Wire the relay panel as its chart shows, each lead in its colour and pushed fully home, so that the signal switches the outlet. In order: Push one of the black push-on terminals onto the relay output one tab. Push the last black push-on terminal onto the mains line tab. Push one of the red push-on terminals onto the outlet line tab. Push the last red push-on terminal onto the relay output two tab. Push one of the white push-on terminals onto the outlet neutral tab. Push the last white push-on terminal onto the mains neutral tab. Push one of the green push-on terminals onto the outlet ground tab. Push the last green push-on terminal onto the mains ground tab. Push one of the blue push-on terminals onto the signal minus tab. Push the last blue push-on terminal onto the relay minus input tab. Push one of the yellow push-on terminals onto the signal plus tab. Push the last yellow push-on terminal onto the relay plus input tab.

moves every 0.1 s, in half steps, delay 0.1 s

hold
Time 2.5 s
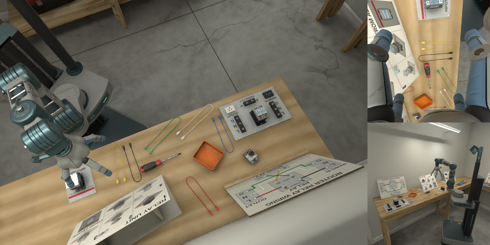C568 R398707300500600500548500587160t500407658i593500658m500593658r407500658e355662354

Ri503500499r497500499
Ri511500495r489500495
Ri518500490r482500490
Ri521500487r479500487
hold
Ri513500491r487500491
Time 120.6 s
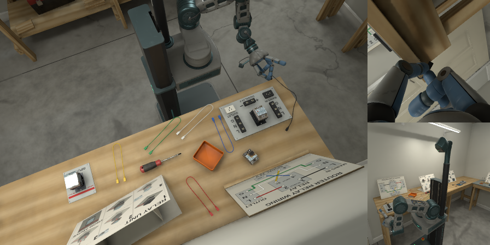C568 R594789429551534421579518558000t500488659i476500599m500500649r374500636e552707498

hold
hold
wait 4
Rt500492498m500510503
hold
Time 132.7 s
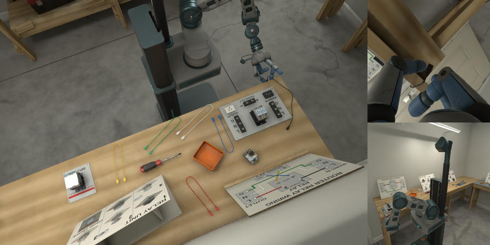C568 R591793428534549420589510544021t500480658i476500599m500520658r374500636e551699495

R497500500482476507500
R496498498482480507500
R496500498484482505500
R497500500487486503500
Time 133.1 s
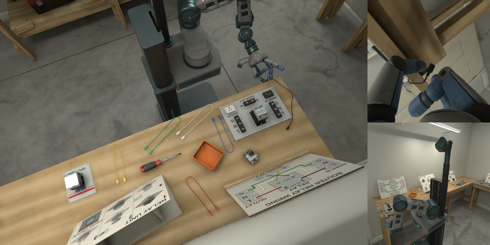C568 R591793428545541421580521556021t500480658i476500599m500520658r374500636e552705496

R499500498490490500500
hold
hold
hold
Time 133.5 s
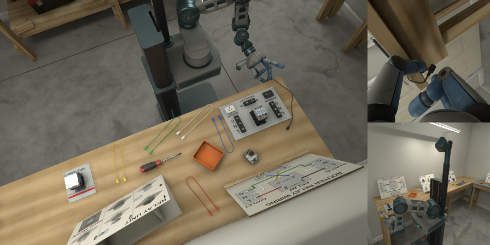C568 R591793428550536421575526560021t500480658i476500599m500520658r374500636e552709496

R501498502
hold
R500498503
R498500501
R498500501
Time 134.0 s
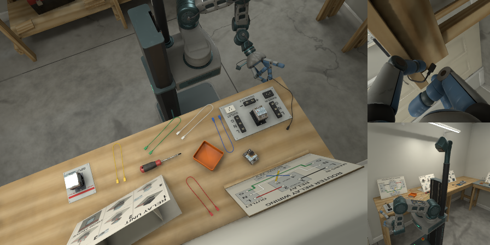C568 R591792428550536421576526560021t500480658i476500599m500520658r374500636e552708496

hold
hold
Rt500511500m500489497
hold
Rm500489496
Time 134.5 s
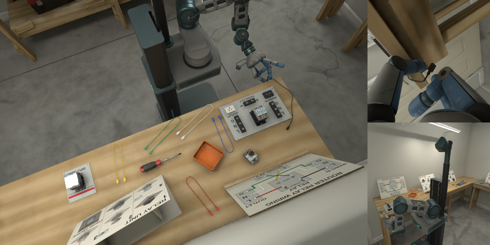C568 R590792428550536421576526560018t500482658i476500599m500519657r374500636e551708496

Rm500489495
Rt500503499m500488495
Rt500505498m500489495
Rt500507496
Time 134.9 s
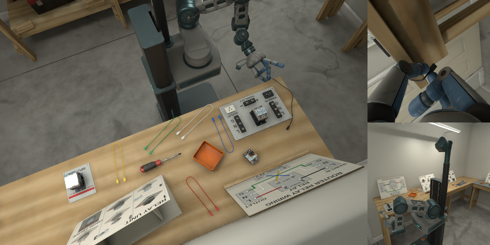C568 R590792428550536421576526560002t500488659i476500599m500509655r374500636e551708496

Rt500510494
Rt500511493
Rt500513492
hold
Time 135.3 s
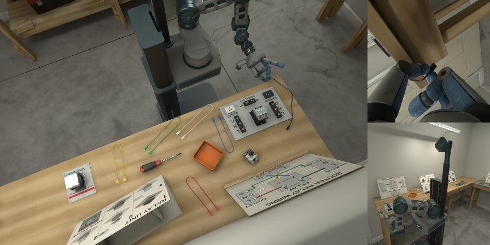C568 R590792428550536421576526560001t500489658i476500599m500509655r374500636e551708496

hold
R500494503
R498486507
R496472508
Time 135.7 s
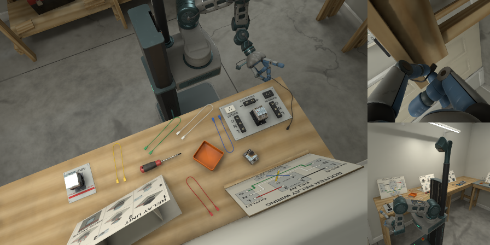C568 R590792428550536421576526560001t500491657i476500599m500510656r374500636e551708496

R495458509
R498442504501502502500e467436501
R501428494504504502500
R503414475508506501500
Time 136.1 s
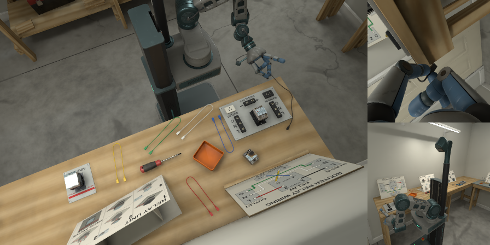C568 R590783430550536421576526560001t500491657i476500599m500510656r374500636e547699497

R508404458513508500500
R509400447517510499500
R508400440518512501500
R501406428518514501500
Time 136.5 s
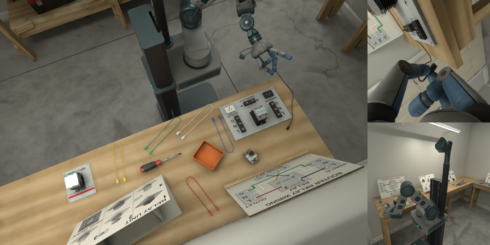C568 R591762421545545422579520557000t500491657i476500599m500510656r374500636e531673488

R495414420518514501500
R485422410518514501500
R480430404518514501500e459482481
R477436401518514501500
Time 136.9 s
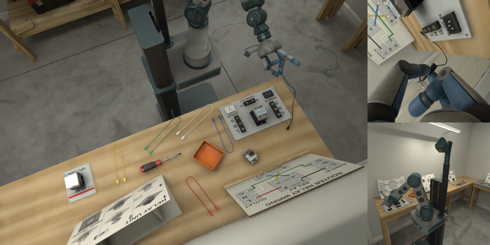C568 R589747406537554424584514552000t500491657i476500599m500510656r374500636e522665485

R473446402518514501500
R470472401517516502500
R467498401514516502500
R461528403514516502500e550506447
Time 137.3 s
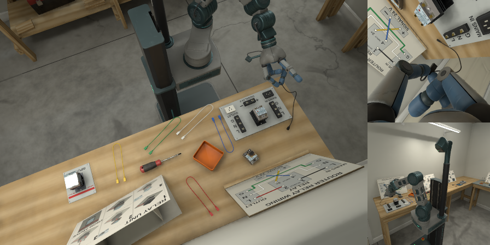C568 R584736385528564429590509544000t500491656i476500599m500510656r374500636e522664479

R459548410514516502500e555506438
R467556424511514501500e547510437
R475554443508510501500
R484548470504506499500
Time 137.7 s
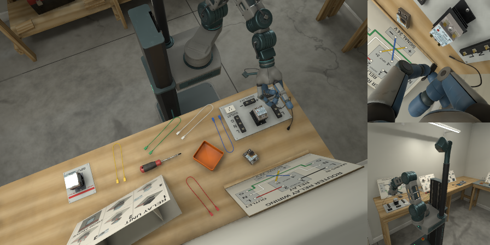C568 R576745367519571432594507534000t500491656i476500599m500510656r374500636e532666467

R493540488
R498528497
R500518500500500500500
hold
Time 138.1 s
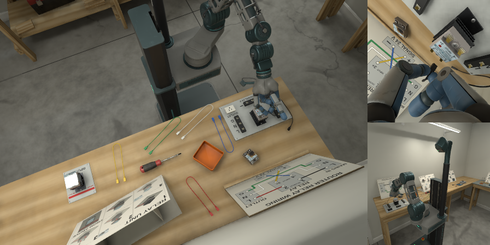C568 R574753362518572433595506531000t500491656i476500599m500510656r374500636e535668461

hold
R500500500
hold
hold
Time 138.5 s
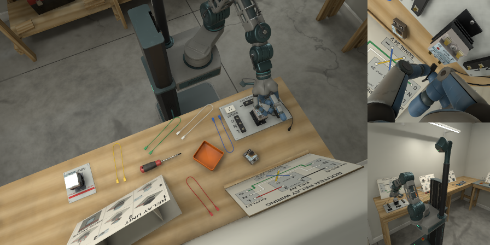C568 R574754362518573434595506531000t500491656i476500599m500510656r374500636e536669460

R502504503499494496500
R505506506495490491500
R502506506
R500506503e504494499
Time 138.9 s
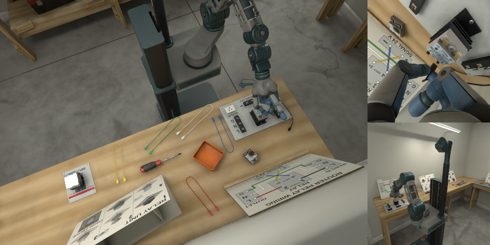C568 R574755363522571433594503535000t500491656i476500599m500510656r374500636e534669460

R500508500
R500508497
R500506500
R500508500
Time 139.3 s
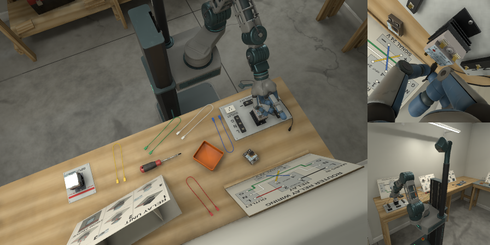C568 R574756363523570433593503535000t500491656i476500599m500510656r374500636e535668460

R500510500
hold
R500508503t500499502
Rt500498503
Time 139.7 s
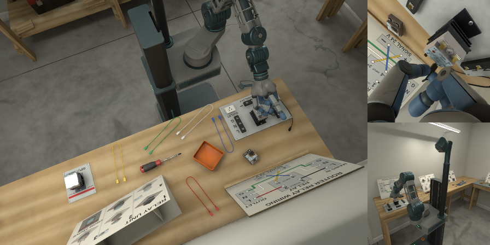C568 R574757363524570433593503535000t500491656i476500599m500511656r374500636e535668459

Rt500498503
Rt500502501
Rt500506498
Rt500510495
